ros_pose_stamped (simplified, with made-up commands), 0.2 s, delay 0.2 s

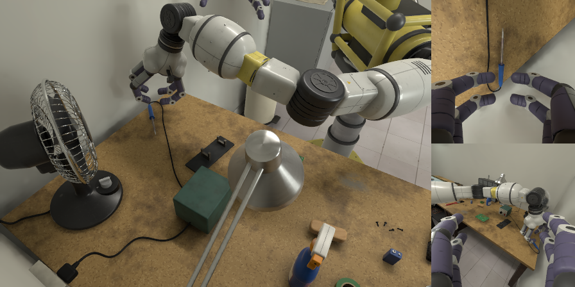R 670 -29 357, 14 96 -24, 98 -9 19, 202, tips 29 -117 235, 29 116 235, -29 116 235, -29 -116 235. L 1003 193 83, 38 -6 -92, 90 23 36, 35, tips 29 30 210, 29 -30 210, -29 -30 210, -29 30 210. Camera 825 1074 718, -5 -70 -72, -100 7 0
right_pose: {position: {x: 0.6702, y: -0.0287, z: 0.3569}, orientation: {x: -0.540, y: -0.573, z: -0.504, w: 0.356}}
right_gripper: {position: 0.2017}
right_thumb: {thumb_x: 0.0295, thumb_y: -0.1166, thumb_z: 0.2346}
right_index: {index_x: 0.0295, index_y: 0.1164, index_z: 0.2347}
right_middle: {middle_x: -0.0295, middle_y: 0.1164, middle_z: 0.2347}
right_ring: {ring_x: -0.0295, ring_y: -0.1164, ring_z: 0.2347}
left_pose: {position: {x: 1.0030, y: 0.1930, z: 0.0830}, orientation: {x: 0.614, y: 0.764, z: 0.098, w: 0.172}}
left_gripper: {position: 0.0346}
left_thumb: {thumb_x: 0.0295, thumb_y: 0.0299, thumb_z: 0.2105}
left_index: {index_x: 0.0295, index_y: -0.0303, index_z: 0.2103}
left_middle: {middle_x: -0.0295, middle_y: -0.0303, middle_z: 0.2103}
left_ring: {ring_x: -0.0295, ring_y: 0.0303, ring_z: 0.2103}

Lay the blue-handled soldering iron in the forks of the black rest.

right_pose: {position: {x: 0.6707, y: -0.0291, z: 0.3564}, orientation: {x: -0.540, y: -0.572, z: -0.504, w: 0.356}}
left_pose: {position: {x: 1.0217, y: 0.1908, z: 0.0467}, orientation: {x: 0.623, y: 0.774, z: 0.072, w: 0.083}}
left_gripper: {position: 0.0299}
left_thumb: {thumb_x: 0.0295, thumb_y: 0.0268, thumb_z: 0.2098}
left_index: {index_x: 0.0295, index_y: -0.0250, index_z: 0.2089}
left_middle: {middle_x: -0.0295, middle_y: -0.0252, middle_z: 0.2089}
left_ring: {ring_x: -0.0295, ring_y: 0.0250, ring_z: 0.2089}
